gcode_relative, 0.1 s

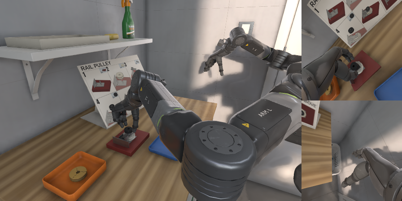R 566 -85 184, 0 0 -100, 100 0 0, 96, tips 15 -12 123, 21 106 124, 4 106 125, -13 107 122, -28 104 102. L 434 518 73, 0 0 -100, -96 -29 0, 42, tips 15 -18 124, 24 -75 125, 6 -75 125, -10 -40 66, -22 -39 60. Base. Camera -94 742 419, 79 -48 -39, -52 -86 0

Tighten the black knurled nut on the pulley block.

T2 G91 G1 X0.0 Y0.0 Z0.0 A0.2 B0.1 C11.3 S41.7
